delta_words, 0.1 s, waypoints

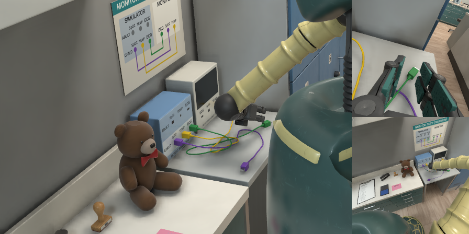R 192 838 1845, 45 48 76, 86 0 -51, 32. Base. Camera 905, -4 41 91, 99 10 0

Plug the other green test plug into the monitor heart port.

R right 15 down 8 away 11 tipaway 4 cw 8 tipright 2 B500500500
